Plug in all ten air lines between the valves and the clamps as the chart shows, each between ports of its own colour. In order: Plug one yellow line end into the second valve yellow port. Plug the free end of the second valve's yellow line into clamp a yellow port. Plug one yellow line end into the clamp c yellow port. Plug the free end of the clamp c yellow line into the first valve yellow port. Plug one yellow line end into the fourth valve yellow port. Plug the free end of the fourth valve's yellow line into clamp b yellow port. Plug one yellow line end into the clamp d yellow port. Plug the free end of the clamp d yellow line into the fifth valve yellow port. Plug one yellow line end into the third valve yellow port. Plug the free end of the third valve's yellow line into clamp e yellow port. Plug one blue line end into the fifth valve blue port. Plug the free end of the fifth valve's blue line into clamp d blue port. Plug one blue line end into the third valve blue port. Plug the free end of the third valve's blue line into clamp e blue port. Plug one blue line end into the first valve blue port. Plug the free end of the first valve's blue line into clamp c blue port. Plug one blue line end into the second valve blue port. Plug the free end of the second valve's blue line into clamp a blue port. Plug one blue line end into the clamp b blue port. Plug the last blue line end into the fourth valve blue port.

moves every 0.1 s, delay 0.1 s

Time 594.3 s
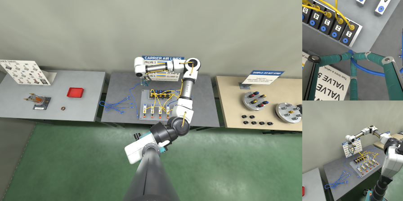C568 R492727389509600498401510509002t500492700i505505700m495505699e575639361 E472569

R570499502501503513500
R567503497502503512500
R561509494502503510500
R544520495501502507500
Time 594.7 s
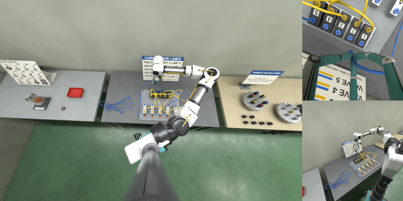C568 R514728391494600499401494512002t500492700i505505700m495505699e601646344 E472569

R526530496500501504500
R511536497
R504536497
R502531494
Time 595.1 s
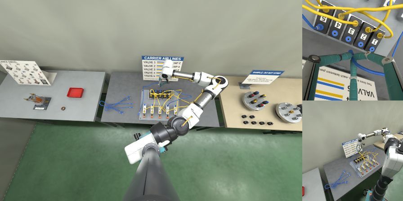C568 R523736390489599500402489513002t500492700i505505700m495505699e606650339 E472569

R503524491
R503514492
hold
hold
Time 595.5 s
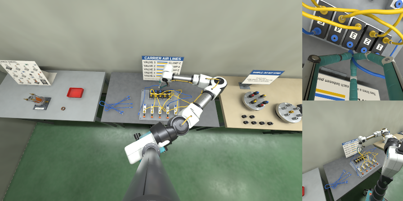C568 R524746388489599500402489513002t500492700i505505700m495505699e607652339 E472569

hold
hold
hold
hold
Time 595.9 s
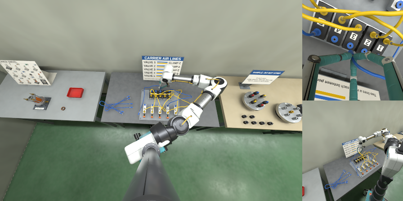C568 R524746388489599500402489513002t500492700i505505700m495505699e607652338 E472569

hold
R499499498
R499501498500500501500
R500507498500500502500
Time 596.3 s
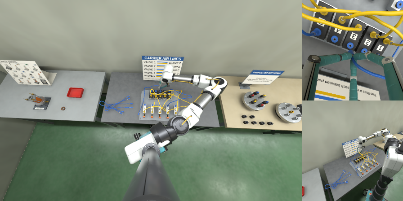C568 R524746388489599500402489513002t500492700i505505700m495505699e607652339 E472569

R500512498499500503500
R500516497498500503500
R500516497
R500514497499499502500
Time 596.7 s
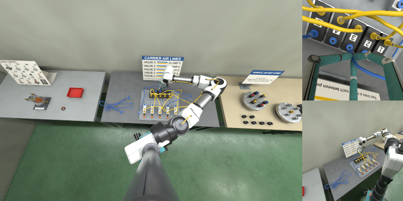C568 R524752387486599498402486514002t500492700i505505700m495505699e607653338 E472569

R500510498
R500508498
R499506499
R499506499e498499503
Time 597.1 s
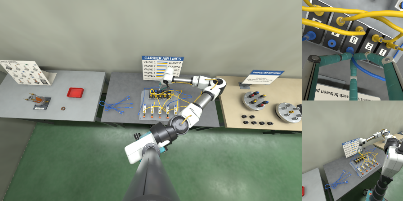C568 R524755387484599497402485513002t500492700i505505700m495505699e607654338 E472569

R499506499
hold
hold
hold
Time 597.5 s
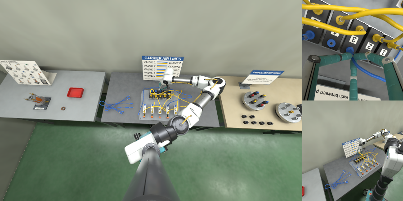C568 R524756388484599498402485513002t500492700i505505699m495506699e606653340 E472569

R500504497
R501505497
R501506496
R502507496
hold
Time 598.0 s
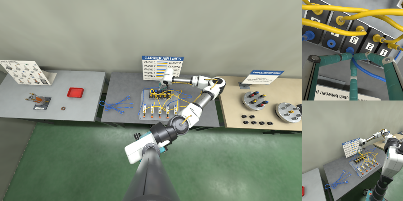C568 R524757388484599498402485513002t500492699i505506699m496506699e607654340 E472569

hold
hold
R501507497
R501508497
R501510497
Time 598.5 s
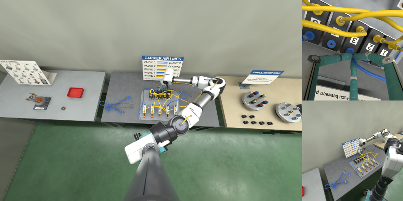C568 R525757388484599498402484513002t500492699i505506699m496506699e607654340 E472569

R501509498
hold
R501507497
hold
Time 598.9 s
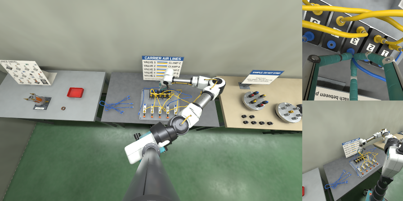C568 R525758388484599498402484513002t500492699i505506699m496506699e607654340 E472569

hold
R500503498
R500500498
R499497499
R498495499
R498495499
hold
